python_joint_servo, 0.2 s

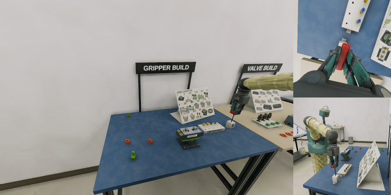R joints 137 41 2 59 -33 -74 61, 800 -738 148, -1 -1 -100, 98 17 -1, 19. Torso joints 524. Base. Camera 143 -4 559, 92 -3 -39, -3 -100 0
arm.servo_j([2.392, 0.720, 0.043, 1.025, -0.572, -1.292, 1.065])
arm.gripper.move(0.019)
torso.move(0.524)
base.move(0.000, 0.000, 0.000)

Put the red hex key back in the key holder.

arm.servo_j([2.379, 0.727, 0.042, 1.038, -0.566, -1.266, 1.065])
arm.gripper.move(0.000)
